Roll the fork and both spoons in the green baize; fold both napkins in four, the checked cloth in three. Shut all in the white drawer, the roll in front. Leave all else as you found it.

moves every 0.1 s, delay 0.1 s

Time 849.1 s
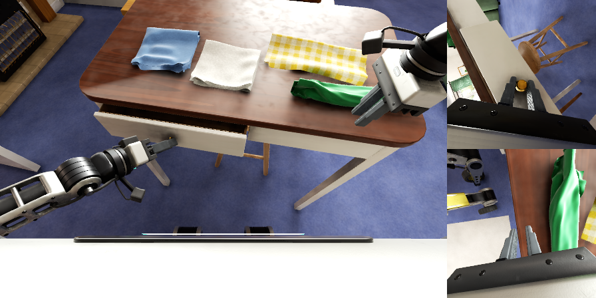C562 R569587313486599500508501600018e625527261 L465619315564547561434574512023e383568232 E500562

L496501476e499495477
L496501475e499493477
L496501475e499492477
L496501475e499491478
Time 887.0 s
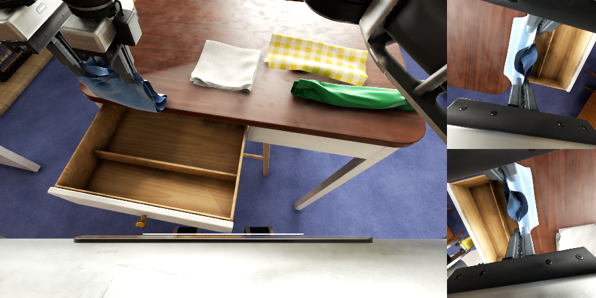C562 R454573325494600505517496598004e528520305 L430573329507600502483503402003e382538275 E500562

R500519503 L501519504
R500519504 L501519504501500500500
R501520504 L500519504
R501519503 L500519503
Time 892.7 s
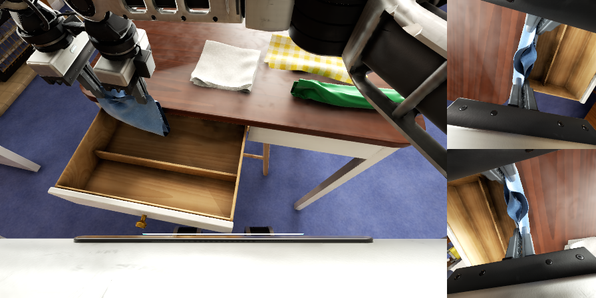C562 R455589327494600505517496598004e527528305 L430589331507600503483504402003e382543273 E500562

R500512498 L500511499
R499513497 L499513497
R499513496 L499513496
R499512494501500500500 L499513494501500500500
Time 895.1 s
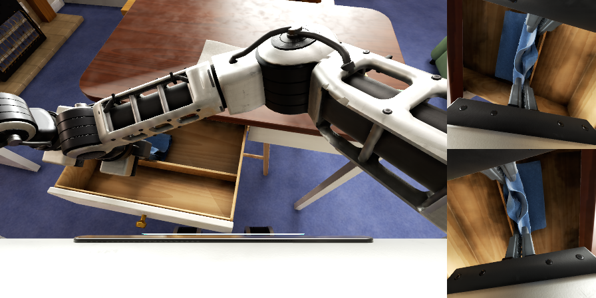C562 R451613306499594534516466593004e520546299 L427613310513594532484534407003e371536246 E500562

R499502495502500500500e501514495 L499502494502500500500
R500501498e501507498
hold
hold
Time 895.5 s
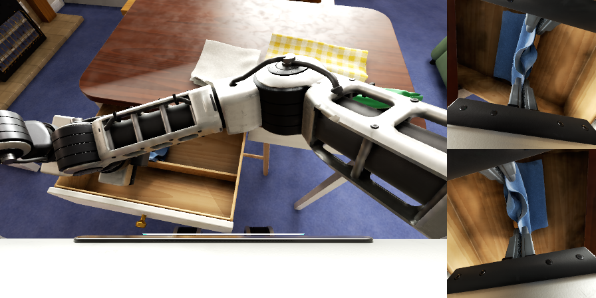C562 R450614303500593538516463591004e521552297 L426614307513592536484538409003e370534243 E500562

hold
R500501499499500500500 L500501499498500500500
R499502497498500500500 L499502497497500500500
R499502495496500501500 L499503495496500501500
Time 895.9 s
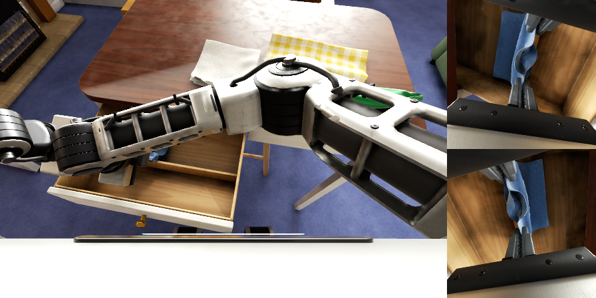C562 R450614303500593537516464592004e521552297 L426614307513593535484537408003e370534243 E500562

R499502494495500501500 L499504493495500501500
R499502495495500501500 L499504493494500501500
R499502496496500501500 L499504494495500501500
R500502498
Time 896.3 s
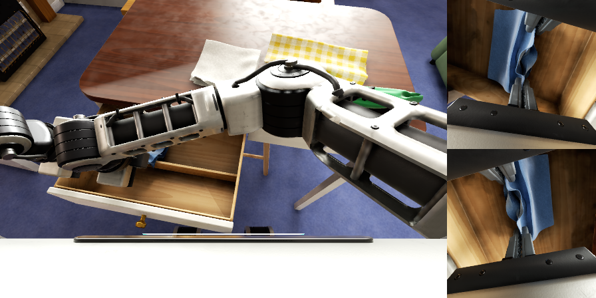C562 R450615300498595530517471594004e521554297 L426615304512595528484530406003e370534244 E500562

hold
hold
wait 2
R500500500500500499520 L499500500500500500521
L499500499499500500500
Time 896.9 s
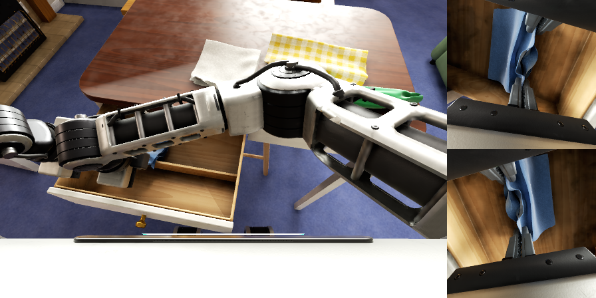C562 R450615300498595530517471594004e522554297 L426615304512595528484529406006e370534244 E500562

R499499498499500500500 L499499498
R499498497 L500498498499500501500
R500498498499500501500 L500498498
R500498499
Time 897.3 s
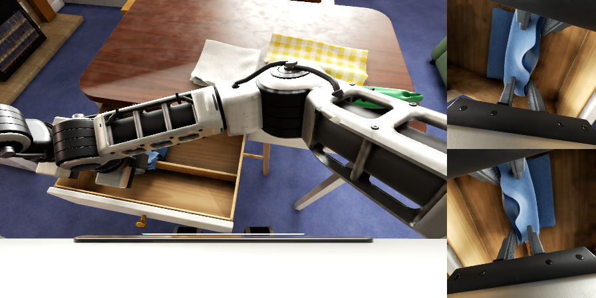C562 R450614299498596529516472595024e522554297 L425614303511596526483528405024e370534244 E500562

L500499500
hold
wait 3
R500497499499500500520 L500497499499500500520
R499493498498500500500 L500493498498500500500
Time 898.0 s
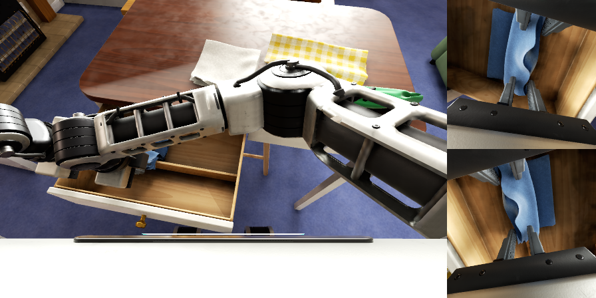C562 R450614299498596528517472595024e522554297 L425614303511596526483528405024e370534244 E500562

R499487497497500500500 L499487497497500500500
R500483496496500501500 L499482497496500501500
R502480497495500501500 L501480497495500501500
R505478501495500501500 L505478500495500501500
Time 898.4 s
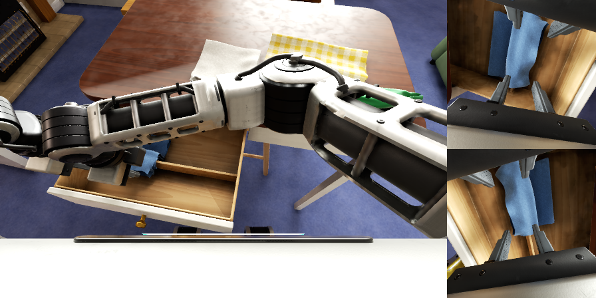C562 R450609298497597524517476596044e522552298 L425609302511597522483524404044e370532243 E500562

R512476506495500501500 L512477506495500500500
R520476512495500502500 L519476512495500500500
R525475516495500502500 L525475517495500500500
R528475518496500502500 L528474519495500500500
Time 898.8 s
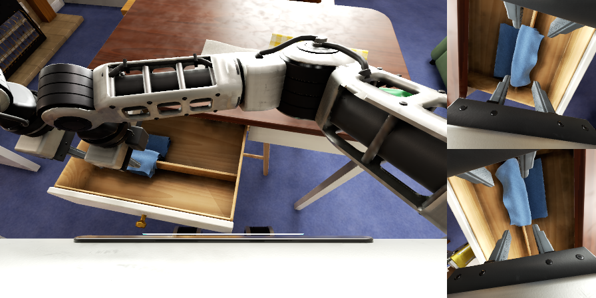C562 R456597301494599516517485597044e532548303 L431597305510598514483516403044e372538253 E500562

R529475520496500502500 L529475520495500499500
R530476521495500502500 L529477520495500499500
R532481522496500501500 L531481522495500500500e525510545
R534487524497500500500 L534486524496500500500
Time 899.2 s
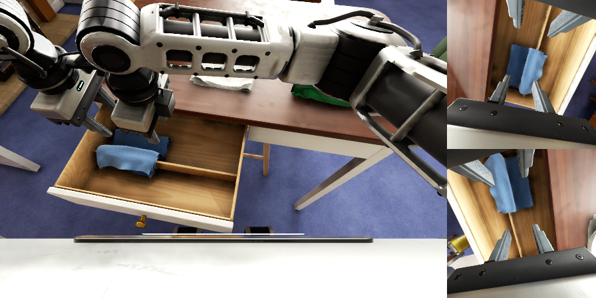C562 R467588309491599510518491598044e543546307 L442588313511599507483509402044e378544267 E500562

R537492526497500500500 L537492527497500500500
R539495527497500501500 L538496528498500500500
R539497528497500500500e536496499 L539497529498500501500
R539498528498500500500e533494498 L538498528498500501500
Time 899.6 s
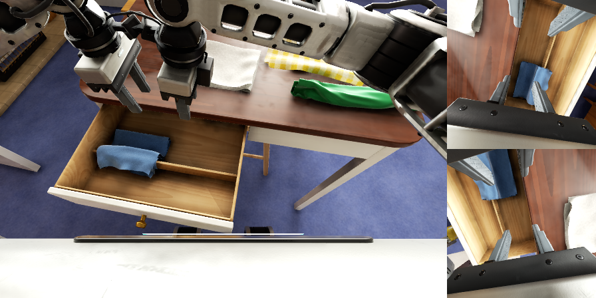C562 R483584320490599506518496598044e558545308 L458584324511599502483504402044e393547286 E500562

R538498528498500500500 L537498528
R536499527498500500500 L535499528499500500500
R530503525 L531503527
R524507523499500500500 L525507525
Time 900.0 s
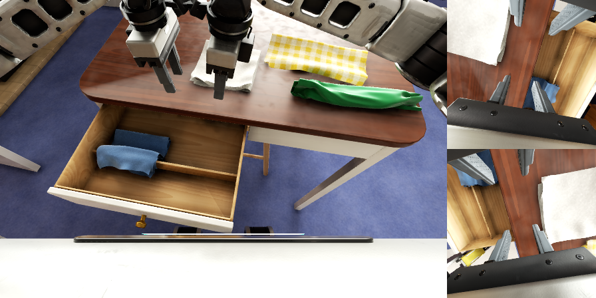C562 R501583333490599502517499598044e573543306 L476583338510599498483500401044e414547301 E500562

R518509521 L519509523500500500500
R515510519 L515510521
R510508513 L511508516
R506505508 L507505510
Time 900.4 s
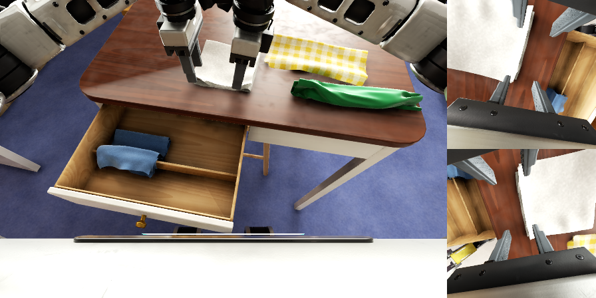C562 R508586341490599501517501599044e576543305 L483586347510600497483499401044e422546304 E500562

R503502504 L503502505
hold
hold
R500500500
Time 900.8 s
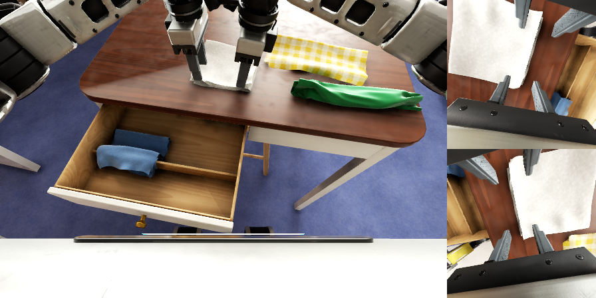C562 R510588344490599502517500598044e576544305 L485588349510600498483500401044e425546305 E500562

L500501500
R499503500500501500500 L500503500500501500500
R499506500499502499500 L500506500500502501500
R498510499499502498500 L499510500500502502500
R497512499498503498500 L499513500500503502500
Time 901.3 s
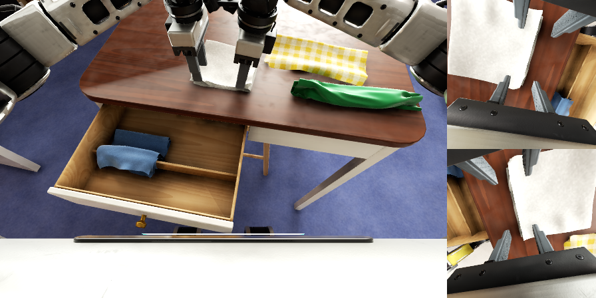C562 R510589344491600501519501598044e575545305 L485589349509600498481500402044e426547305 E500562

R497513499 L499513500499503502500
R499511499499502499500 L499511500499502501500
R500509499 L500509500
R500507500 L500508500
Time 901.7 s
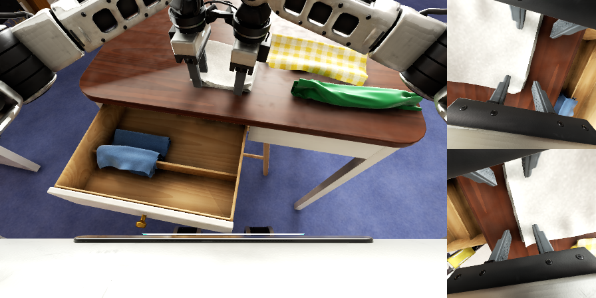C562 R509594343493600499522502597044e573547305 L485595349507600497478498403044e426549305 E500562

R500506500 L500506500
R500504500 L500503500
hold
L500503500
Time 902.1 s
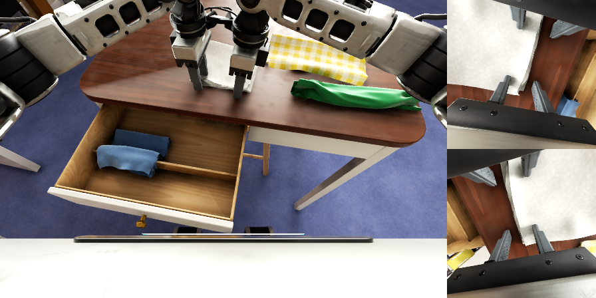C562 R509596343493600500523502597044e573547305 L485596350507600497478499402044e426549305 E500562

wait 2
R499502498 L499503498
R498502495 L497503495
R496502491500499500500 L495503490500499500500
R494502488 L493503486
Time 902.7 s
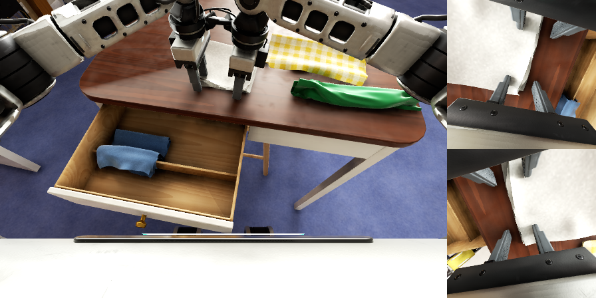C562 R508596341493600500522501598044e574548305 L484596348507600498478500402045e424550304 E500562

R494502486500499500500 L493503484
R494502485500499500500 L493503483499499501500
R494502485500498500500 L492503483499498501500
R493502485 L492503483
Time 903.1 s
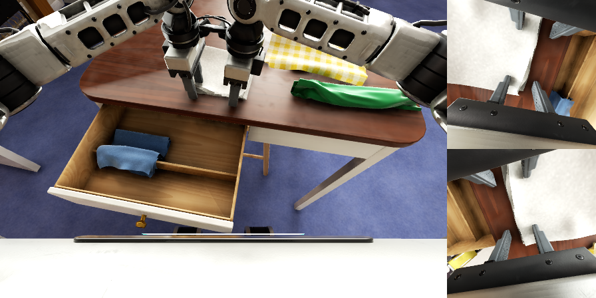C562 R505596336493600501520500598044e574549304 L481596341507600499480501402045e419551301 E500562

R493502484499499500500 L492503483499499500500
R493502484499499500500 L492503483499499500500
R493502485500499500500e499500500 L492503483499498500500
R493503485501498500500 L492503483
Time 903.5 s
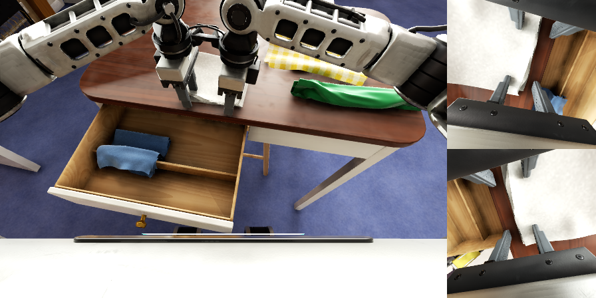C562 R503596330493600501519500598044e574550304 L478596335507600500481501402045e414552299 E500562

R494503487503499499500 L493504485502499500500
R495503488505499499500 L495504487505499499500
R496504490507499499500 L496505489507500498500
R497504492510500498500 L496505491509500498500
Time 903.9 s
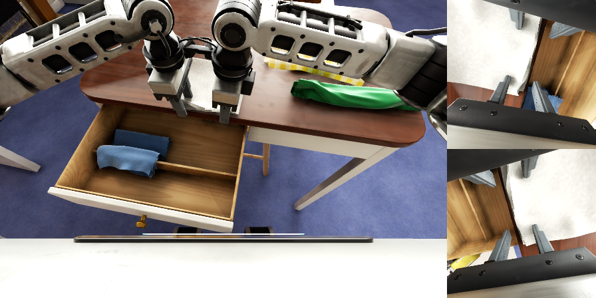C562 R500597325494599510517491598044e573550304 L476597329509599508483509402045e407554294 E500562

R498504493511500498500 L497505492510500498500
R498504494510500498500 L497505493510500499500
R498504496507500499500 L498504495507500499500
R498503496504500499500 L498504496504500499500
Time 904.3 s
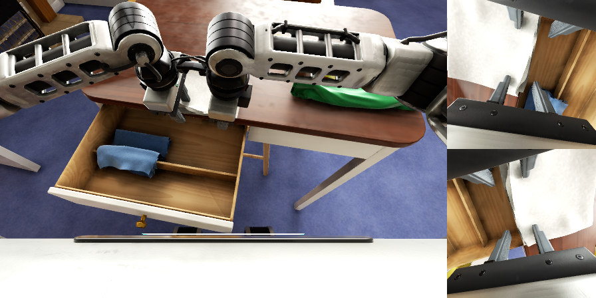C562 R499598323497597524517477596044e573551304 L475598327511597522483523404045e403555291 E500562

R499502498502500500500
R500502499
hold
hold
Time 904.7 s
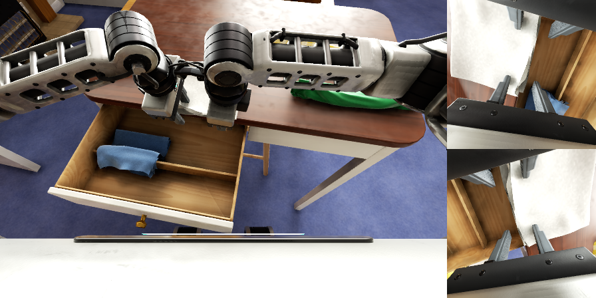C562 R499598322497596527517474595044e572551304 L475598327512596525483527405045e401556289 E500562

R500502499499500499496 L500503499499499500496
hold
R500502499499500500496 L499503498499500500496
hold
R501503500499500500496 L499503499498500501496
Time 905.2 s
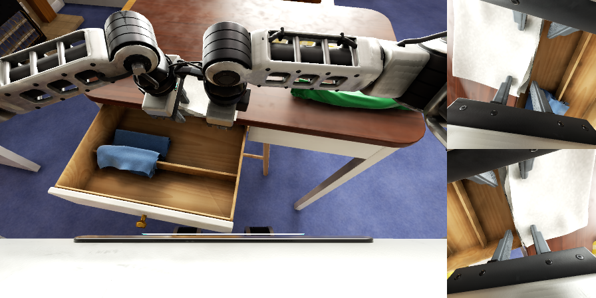C562 R499598322498596527517473595037e572551304 L475598327512596526484527405038e401556289 E500562

hold
R501503499499500500496 L500504499499500500496
L500504499499500500500
R500504499499500500496 L499504498498500500496
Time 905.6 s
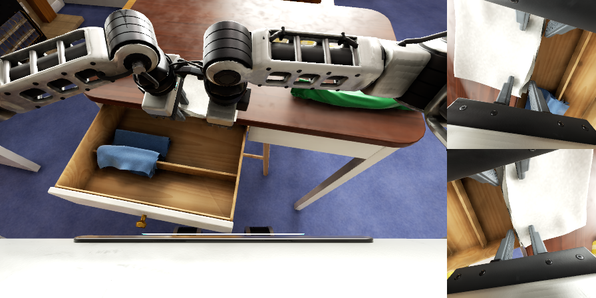C562 R499598322498596528517473595030e572551304 L475597327512596526483527405031e401556289 E500562

hold
R500504499499500500496 L499505498498500500496
hold
R501504499498500500496 L500505499499500501496
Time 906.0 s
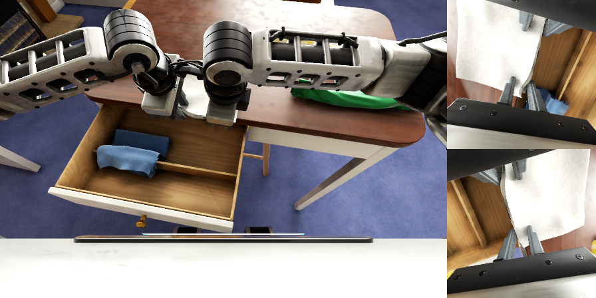C562 R499597322498596528517473595023e572551304 L475597327512596525483527405025e401556289 E500562

hold
R501505499498500500496 L499505499498500500496
hold
R501505500499500500496 L499506499498500500496
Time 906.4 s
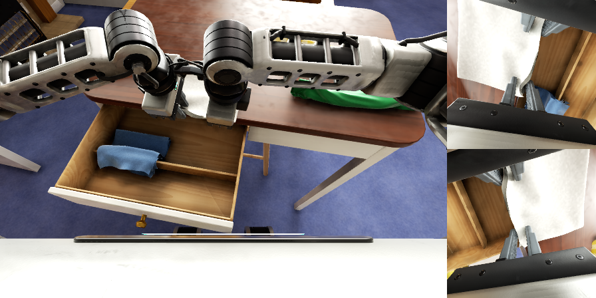C562 R499597322497596528517473595018e572551305 L475597327512596526483527405020e401556290 E500562

hold
R501506500499500499496 L499506499499499501496
hold
R501506500 L499507499498500500496
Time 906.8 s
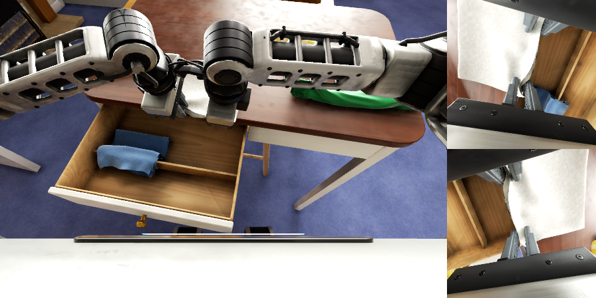C562 R499597322498596528517473595014e572550305 L475597327512596526483528405015e401556290 E500562

R501506500498500500500
R501506500498500500496 L499507498497500501497
hold
R501506500499500500506 L499507498498500500497
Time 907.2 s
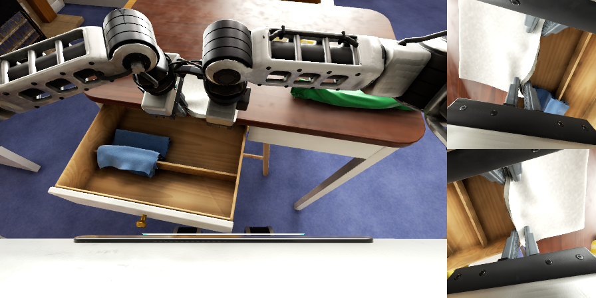C562 R499597322498596528517473595013e572550305 L475597327511596526483527405012e401556290 E500562

hold
R501506500498500500506 L499507498498500500497
hold
hold
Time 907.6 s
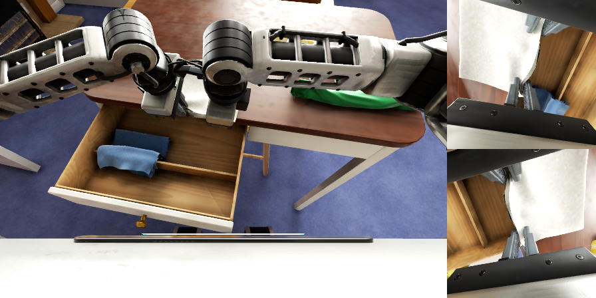C562 R499597322497596528516473595012e572550305 L475597327512596526484528405011e401556290 E500562

hold
L499506498
hold
R501505501
L499506499498500501497
R501505501499500500506 L499506499498500501506
L500506498498500500506
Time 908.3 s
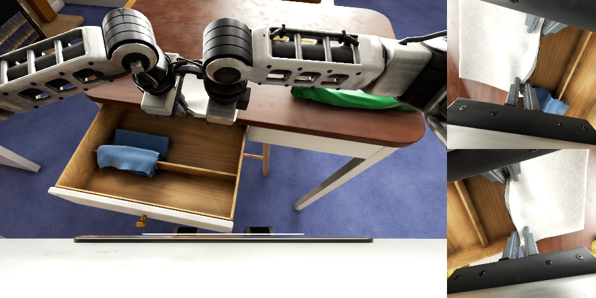C562 R499597322497596527516474595011e572550305 L475597327511596526483528405009e401555290 E500562

L500506499498500500500
L500505499
R502505501499500499506
hold
hold
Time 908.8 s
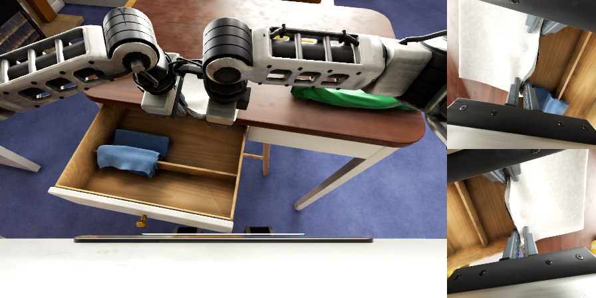C562 R499597322497596527516474595010e572550305 L475597327511596526484527405009e401555290 E500562

R502505501499501500500
L499505499
R501504501
L500504499
R502504501499500500506
hold
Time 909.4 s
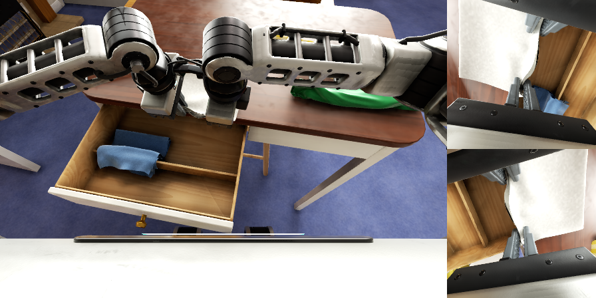C562 R499596322497596527517474595010e572550305 L475597327512596526483527405009e401555290 E500562

hold
hold
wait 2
R501505501500500499506
hold
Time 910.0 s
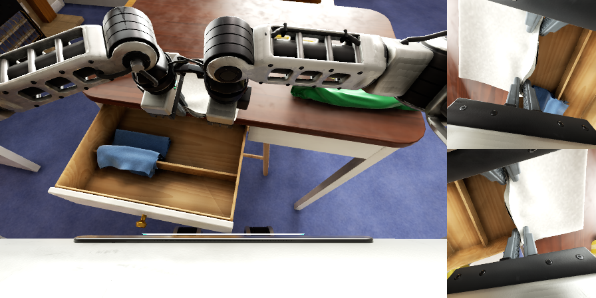C562 R499596322497596527517474595009e572550305 L475597327511596525484527405009e401555290 E500562

hold
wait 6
R502503500 L500503499
R502501500498500500500 L500501499498500500500
R501497501497500500506 L500496499497500501500
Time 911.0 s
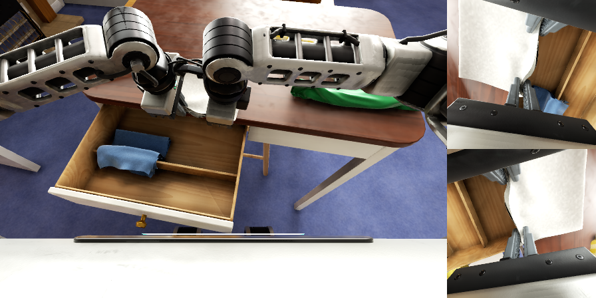C562 R499596322497596528516473595008e572550305 L475596327511596525483527405009e401555290 E500562

R501493501497501500500 L500492499497500501506
R501490500497501500506 L500489500497500500506
R500487500497500500506 L500487500497500500506
R500486500497500500506 L500486500497500501506
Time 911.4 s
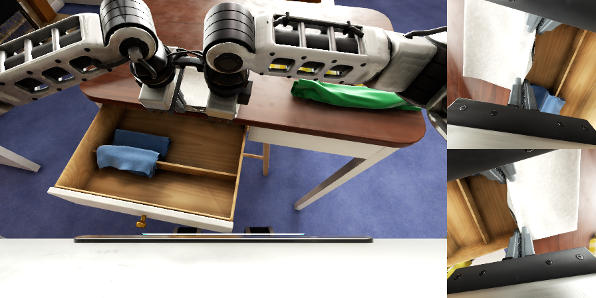C562 R499593322497597524517477596003e572549305 L475593326511597521483523404004e402554291 E500562

R500487500498500501500 L499487500497500501500
R500488501498500501500 L500488500
R500489501498500500500 L500489500498500500500
R500492500498500500500 L500492501
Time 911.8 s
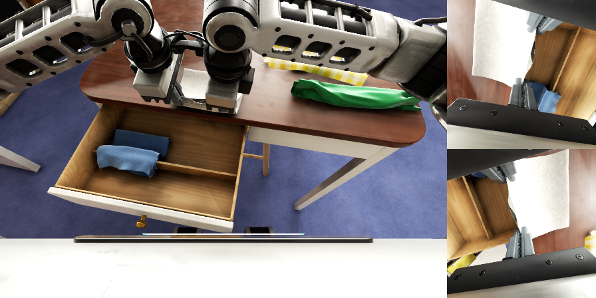C562 R499587322496598520517481597003e572546306 L475587326510598517483519403003e404551293 E500562

R500495500 L500495501
L500498500
hold
R500500500
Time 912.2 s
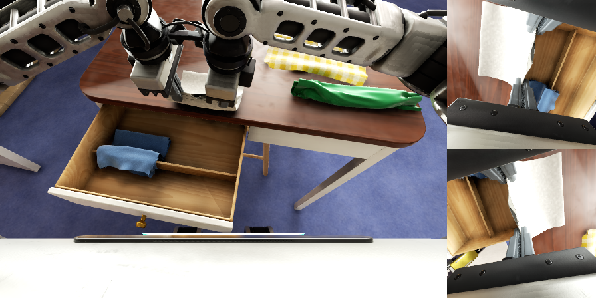C562 R499585322496598518517483597003e572545306 L475585326510598516483518403003e404550294 E500562

hold
L500499500499500500500
R500497499499500500500 L500496499
R500492497498500500500e500493502 L499492497498500501500
R499485495497500500500e501484504 L499486494497500501500
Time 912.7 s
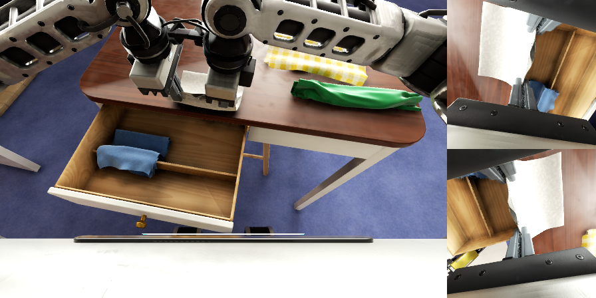C562 R499584322496598517517484597003e572544306 L475584326510598515483517403003e404549294 E500562

R499480492496500501500e501479504 L499480493496500501500e502487506
R499477491495500501500e500481504 L498477492495500501500e499480506
R499476491495500501500e499480503 L498476491495500501500e498477506
R498477491495500501500e499477503 L497477490495500501500e499476505
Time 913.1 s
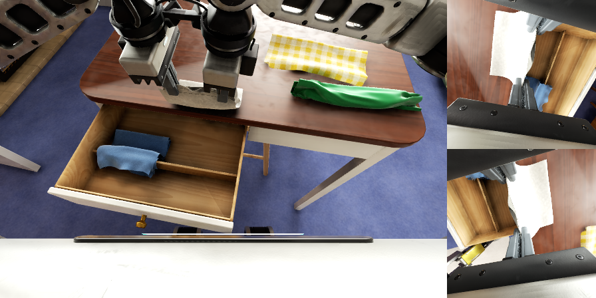C562 R499575318495599511517490598003e572535308 L474575323509599509483511402003e404542297 E500562

R498478490496500500500e498480502 L497478490496500501500e496474503
R498479489e498480502 L498479490e495475501
R497480489498500500500e499479502 L498480489498500500500e496477500
R497481489e499480500 L497481489e495478498
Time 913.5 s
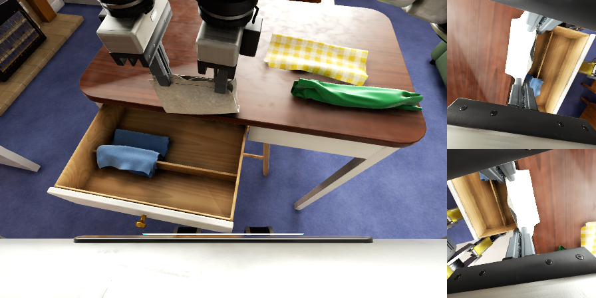C562 R498565314495600507517494598003e571525309 L473565318508600505483506402003e402531298 E500562

R497482490 L497482490499500500500e495477498
R498487492499500500500 L498487492499500501500e496482497
R499493494e500492499 L499493494e496487499
R499501496499500500500e502493499 L499501496499500500500e497493498
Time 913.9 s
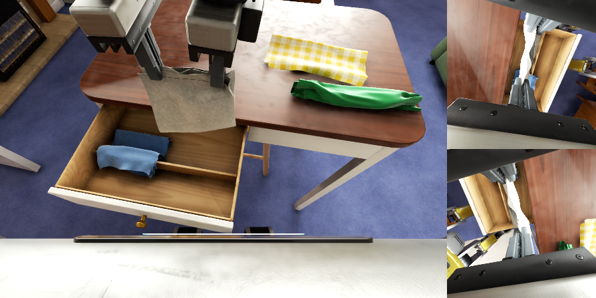C562 R497559310494600505518496598003e570520309 L472559314507600503483504402003e401523297 E500562

R499506499e503495499 L499506498e497497498
R500511500e503501499 L500511500e498502500
R501512502 L501512502e500504500
R501513504 L501513504
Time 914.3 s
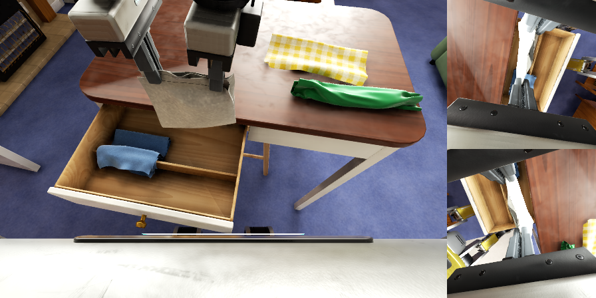C562 R496562309494600505518496598003e571520309 L472562314507600502483504402003e400523296 E500562

R501515506 L501514506
R501515507 L501515508
R501515508 L501515508
R502516508 L501516508
